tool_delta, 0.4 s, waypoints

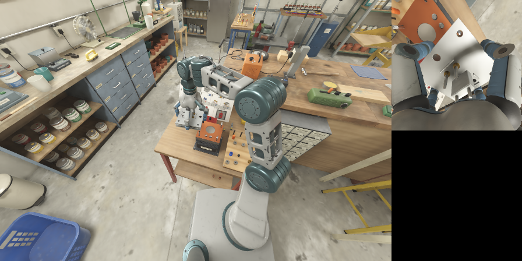R -25 511 482, 0 100 0, -98 0 21, 125, tips 0 -72 157, 76 0 158, 0 72 158, -77 0 158. Base. Camera 750, 0 80 60, 100 0 0

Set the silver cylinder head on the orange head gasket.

R494436492500500409485t500535497i448500495m500449492r552500495
